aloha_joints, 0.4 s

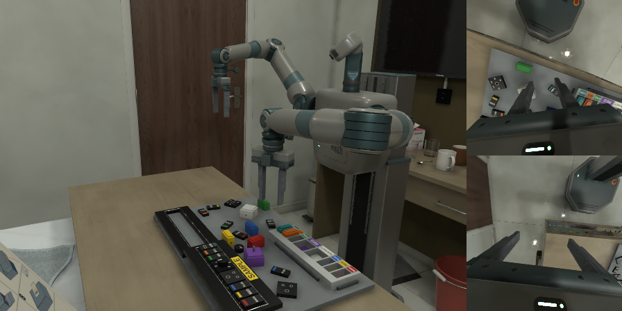R joints 11 125 -3 117 124 -83 20, 383 -502 255, 0 0 -100, 0 100 0, 128. L joints 103 38 -98 127 -82 84 -61, 466 142 80, 0 0 -100, -52 86 0, 56. Torso joints 582. Base. Camera 1018 1086 545, -39 -88 -28, -92 40 1
[1.794, 0.661, -1.712, 2.218, -1.431, 1.461, -1.063, 0.43, 0.193, 2.173, -0.060, 2.047, 2.171, -1.442, 0.358, 1.00, 0.582, 0.000, 0.000, 0.000]

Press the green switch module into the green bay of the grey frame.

[1.742, 0.494, -1.677, 2.191, -1.462, 1.456, -1.375, 0.43, 0.195, 2.174, -0.059, 2.048, 2.172, -1.442, 0.359, 1.00, 0.582, 0.000, 0.000, 0.000]
